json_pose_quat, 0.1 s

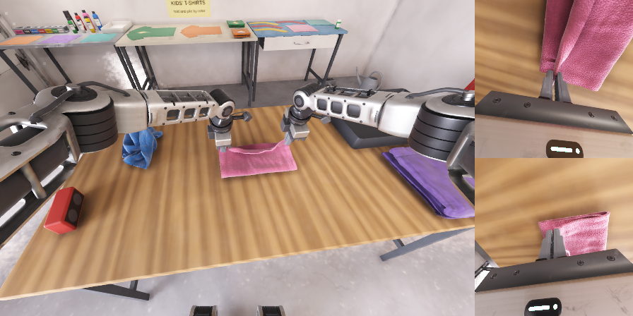R 615 -190 62, 21 2 -98, -97 -13 -21, 2. L 581 53 60, 20 3 -98, -97 -14 -21, 6. Base. Head 0 48. Camera 119 0 517, 67 0 -74, 0 -100 0
{"right": {"position": [0.615, -0.190, 0.062], "rotation": [0.076, -0.750, 0.654, -0.071], "gripper": 0.002}, "left": {"position": [0.581, 0.053, 0.060], "rotation": [0.080, -0.752, 0.651, -0.066], "gripper": 0.006}, "base": [0.000, 0.000, 0.000], "head": [0.001, 0.839]}

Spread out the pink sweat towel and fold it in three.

{"right": {"position": [0.619, -0.189, 0.053], "rotation": [0.077, -0.749, 0.654, -0.072]}, "left": {"position": [0.586, 0.053, 0.052], "rotation": [0.081, -0.752, 0.651, -0.067], "gripper": 0.008}}
